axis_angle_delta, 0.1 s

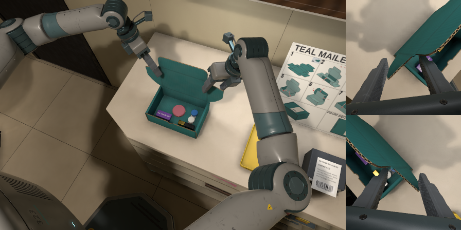R 709 -68 188, -3 34 -94, 75 -61 -25, 60. L 656 167 188, 12 -32 -94, -41 -88 25, 60. Base. Camera 282 -291 934, 31 33 -89, 61 -79 -9

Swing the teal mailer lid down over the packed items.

right position: -0.3 0.1 0.0; rotation: -0.02 0.33 -0.94 15.3
left position: -0.2 -0.2 0.1; rotation: -0.13 0.32 0.94 15.4
base: 0.0 0.0 0.0
